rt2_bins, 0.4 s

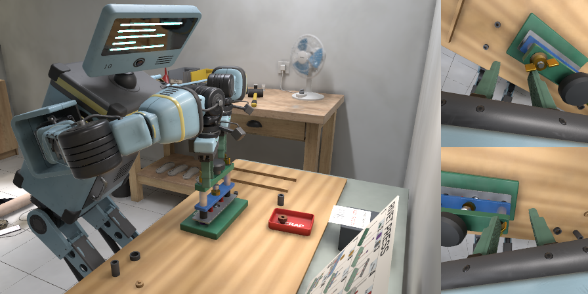R 466 -175 989, 0 0 -100, 19 -98 0, 44. L 438 34 988, 2 -1 -100, 20 -98 1, 44. Base. Camera 773 -1002 1390, -29 90 -33, 95 31 -1

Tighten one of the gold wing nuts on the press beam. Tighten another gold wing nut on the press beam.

0 99 125 128 128 128 128 154 157 131 128 128 128 128 154 128 128 128
